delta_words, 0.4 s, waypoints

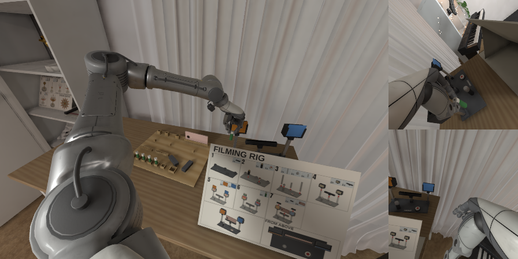R 531 266 206, -26 96 13, 56 4 83, 104, tips 9 -10 133, 25 112 135, 7 113 135, -11 113 131. L 174 377 564, 2 99 11, -99 1 11, 1, tips 17 -39 134, 18 -63 135, 7 -48 68, -11 -47 60. Base. Head 46 33. Camera 586, 0 55 84, 100 0 0

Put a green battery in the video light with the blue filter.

R right 0 tipaway 0 L right 141 up 50 away 15 ccw 16 tipright 1 close 1t501487496i502512496m500500500r500500500 B500500500
